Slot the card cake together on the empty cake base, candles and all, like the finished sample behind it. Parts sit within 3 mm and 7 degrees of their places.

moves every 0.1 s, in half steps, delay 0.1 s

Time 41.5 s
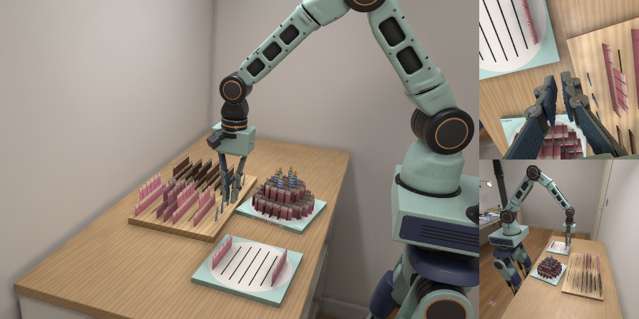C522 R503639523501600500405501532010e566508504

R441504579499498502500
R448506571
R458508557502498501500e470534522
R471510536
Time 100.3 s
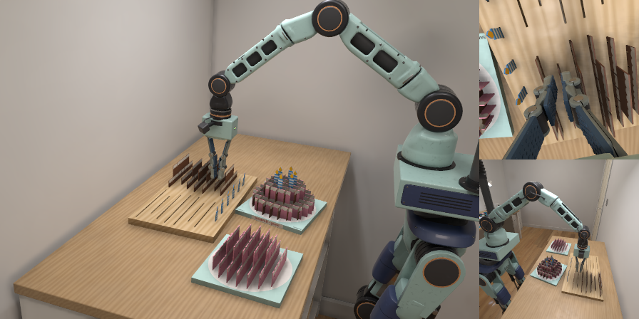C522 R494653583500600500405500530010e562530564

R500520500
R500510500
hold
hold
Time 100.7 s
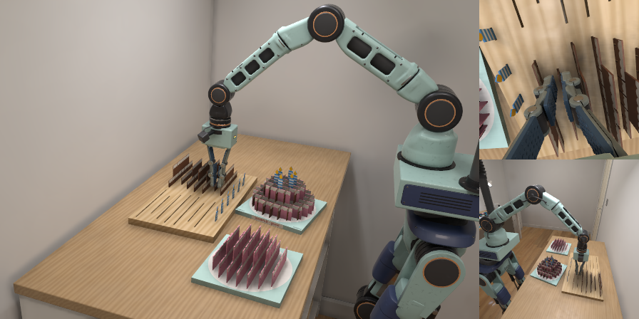C522 R494659583500600500405500530010e561533565

R500498500500500500490
hold
hold
hold
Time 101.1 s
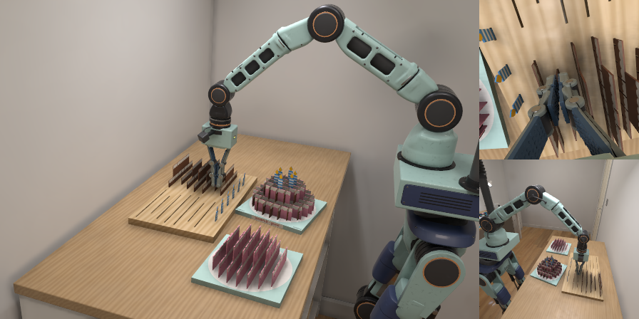C522 R494659583500600500405500530002e561533565

hold
hold
R502488501
R502470501
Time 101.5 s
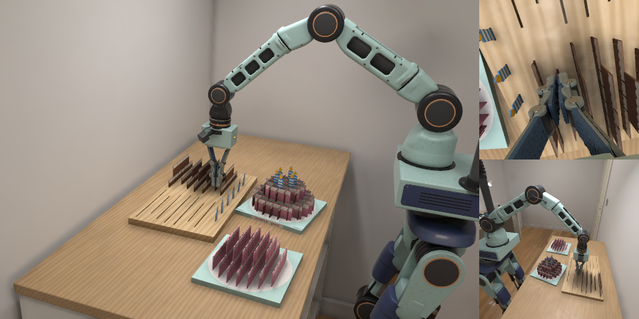C522 R494659583500600501405500530001e561533565

R500444500
R501422498
R502410494500504500500
R505414488498512499500
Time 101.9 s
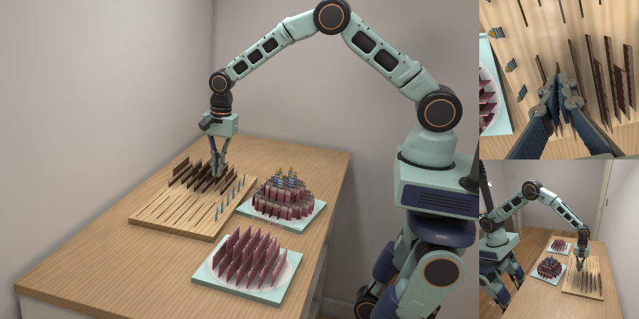C522 R494647583499600501405499530001e565526564

R508438470498522499500
R512464452498532499500
R516482439501538498500
R517490438501538498500
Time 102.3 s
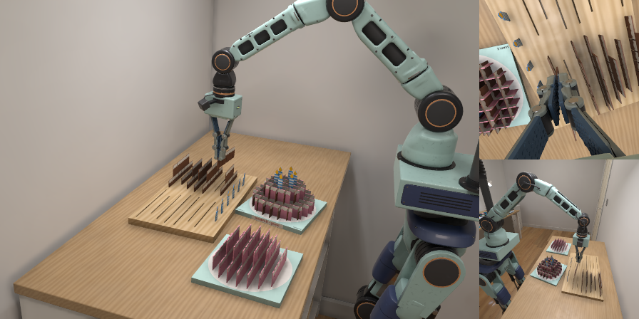C522 R496633577499600500411500545001e570518559

R517494438500538500500
R518496436497538500500
R518498436498536499500
R516500437498536499500
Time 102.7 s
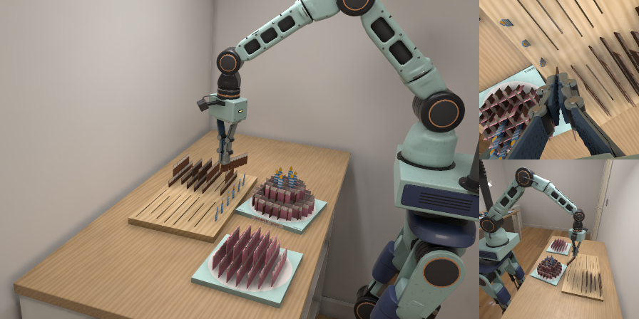C522 R500632563500600500427500569001e573514550

R516500437500538500500e511490454
R517500438500536500500e511490454
R518500436498536499500
R518500436498538499500
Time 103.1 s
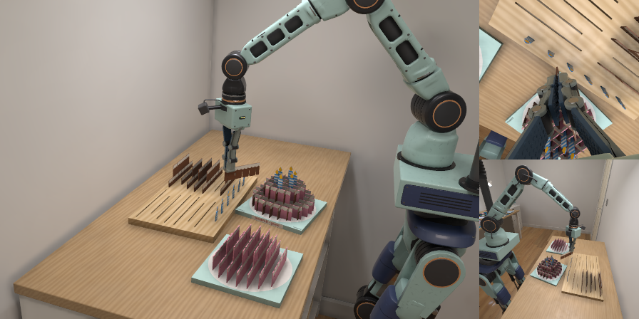C522 R504632550500600500449500586001e576511541

R517502435500538500500
R518502436500538500500
R517500438500536500500
R517500438498536499500
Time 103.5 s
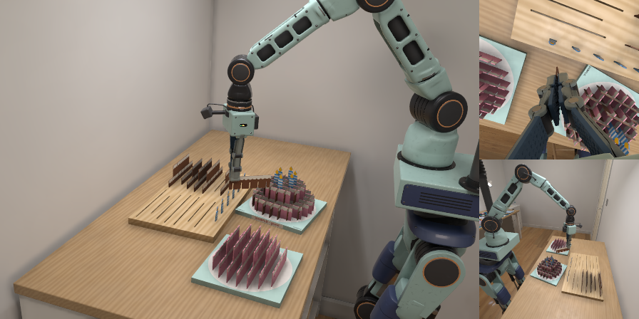C522 R508632536500600500475500597001e579509533

R517500438498538499500
R518502436499538502500
R518502436499536502500
R518504436500536500500
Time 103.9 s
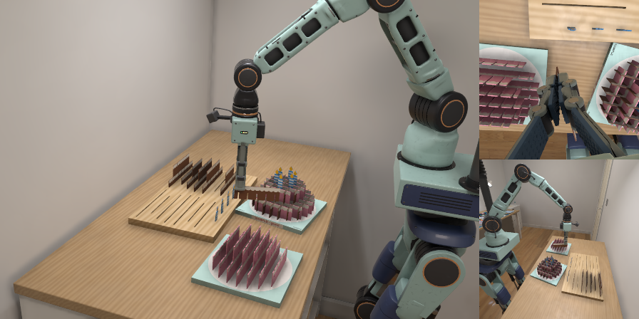C522 R512632523500600500503500600001e582509526

R514506441498536499500
R514510448498532499500
R509508465500522500500
R506506478500514500500
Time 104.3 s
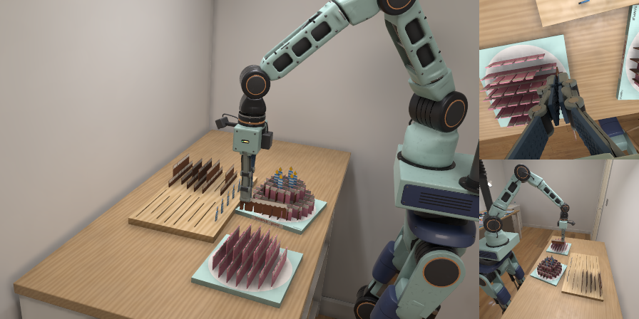C522 R515633510501600500529500596001e584509519

R504504490
hold
hold
hold
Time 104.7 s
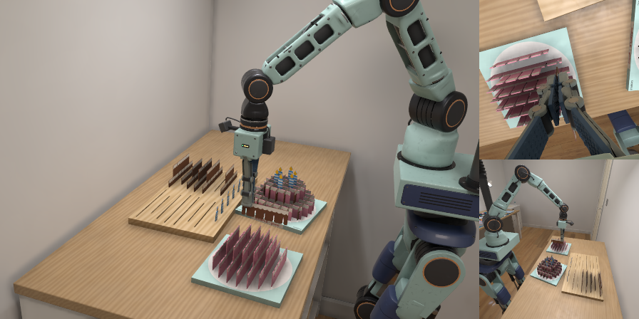C522 R516634507501600500535500594001e585510517

R497510500
R496520499
R496536499
R497546500
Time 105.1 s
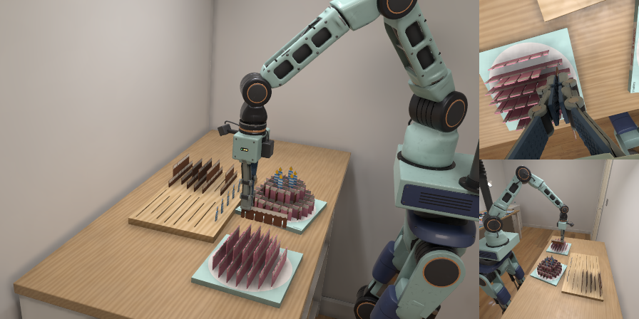C522 R516637507501600500535500594001e583511516

R499542502
R500526500
R501512498
hold
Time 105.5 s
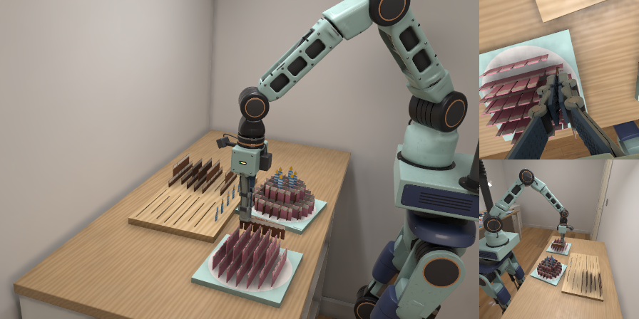C522 R516645507501600500535500594001e579514515

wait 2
R500502500
R499506502
R499510502
R500512500
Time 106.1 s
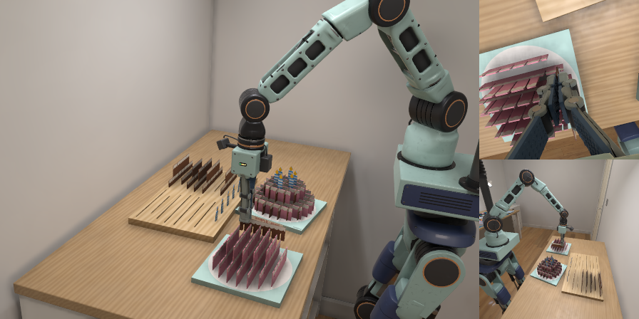C522 R515646507501600500535500594001e578515515

R500512500
R500512500
R500510500
R500510500
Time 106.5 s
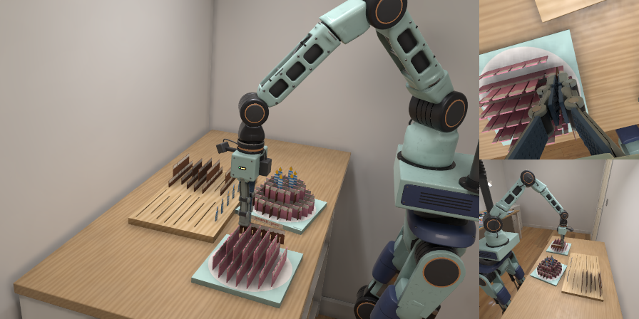C522 R515648507501600500535500594001e578516515

R500510500
R500512500
R500512500
R500510500
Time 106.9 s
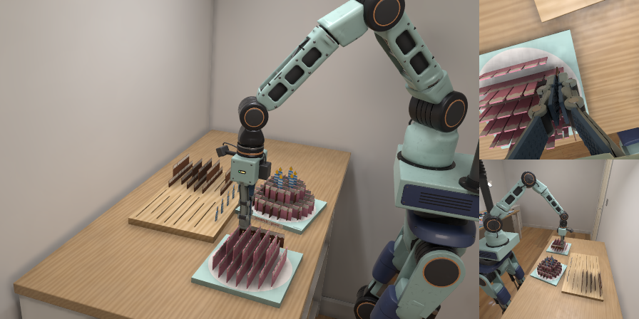C522 R515650507501600500535500594001e576517514

R500510500
R500512500
R501510498
hold
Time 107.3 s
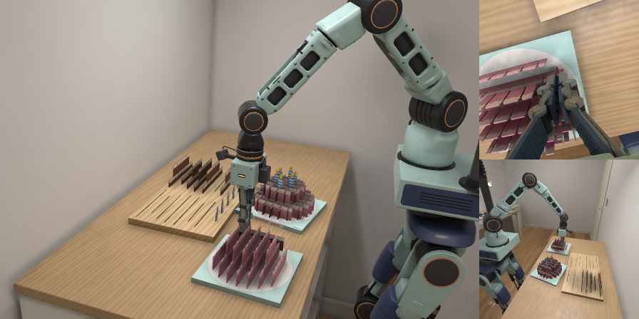C522 R515653507501600500535500594001e575519514

hold
hold
hold
R500500500498500499510
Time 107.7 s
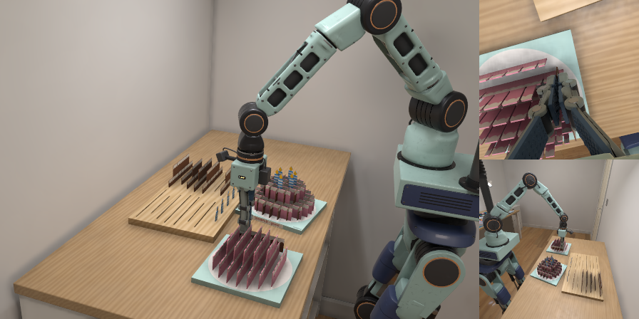C522 R516653507501600500535500594001e575519514

R500500500498500499504
hold
hold
R500498500
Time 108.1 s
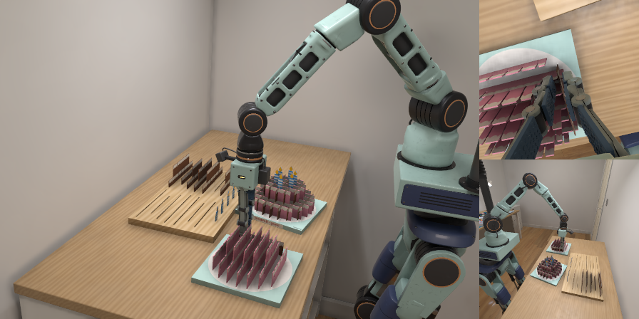C522 R516653507501600499535501594010e575519514

R499492502
R499486502e509494492
R502486501e511494494
R503490503e508494499
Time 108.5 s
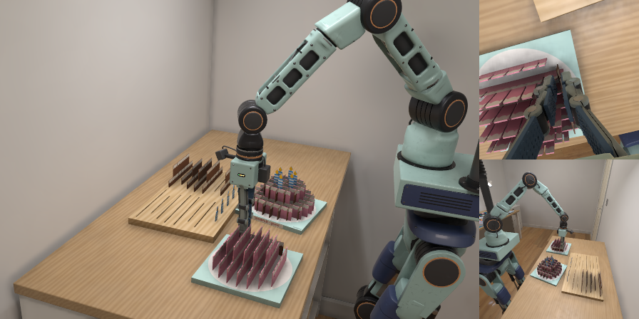C522 R515652507501600499535501594010e576518514

R504496511e503494505
R504502514e500496506
R503510508e496500505
R502514504
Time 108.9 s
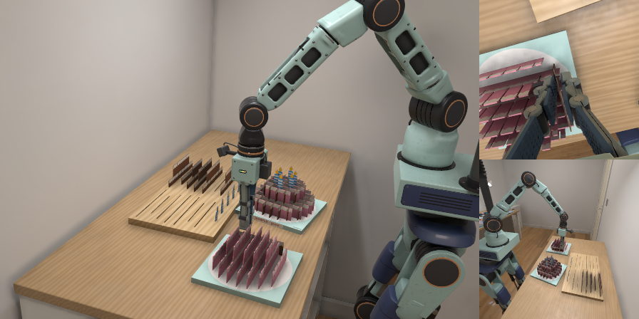C522 R516651509501600499535501594010e576517515

R502516501
R500516500
hold
hold
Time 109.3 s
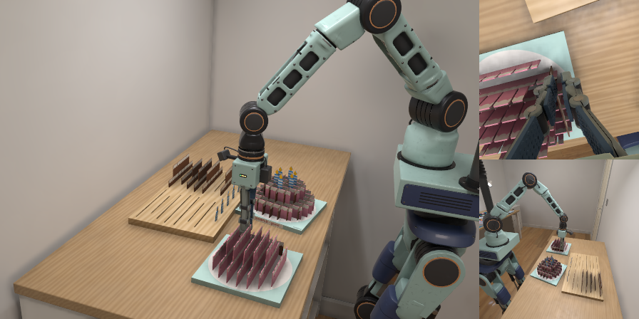C522 R516654509501600499535501594009e575519515

hold
R500492500
R499476502
R496448505502498501500
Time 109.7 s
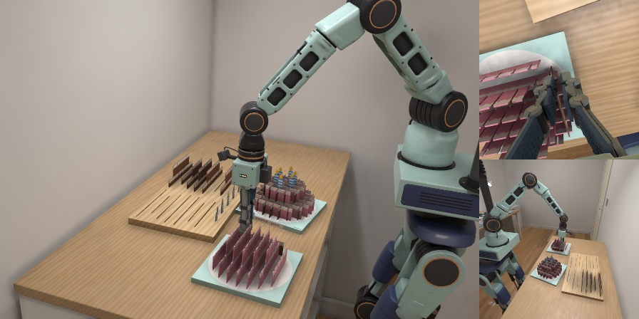C522 R517653509501600499535501594010e575518515

R494432513502492501500
R482444532500478500500
R468468555500468500500
R459484568500462500500
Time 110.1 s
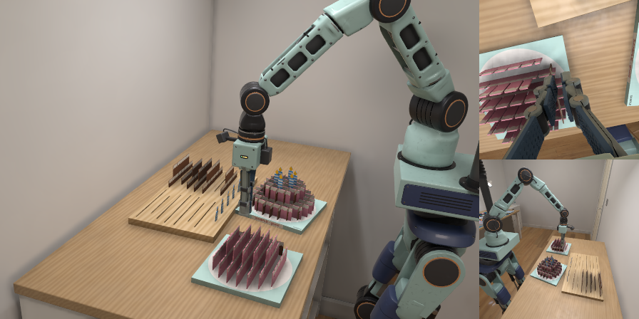C522 R515641513500600499527500596010e580513518

R461492569501462498500
R461496569501462498500
R459498568500462500500
R459500571500462500500
